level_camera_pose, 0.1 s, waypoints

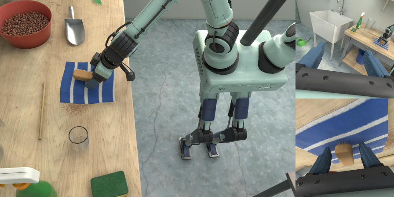R -124 697 555, -48 87 9, -19 0 -98, 67. L 645 430 454, -80 25 -54, -57 -6 82, 94. Camera 722, 9 82 56, 99 -10 0
R469674389452587509481500402067 L661607363420525446443494582094

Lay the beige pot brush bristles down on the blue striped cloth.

R472667388452587509481500402081
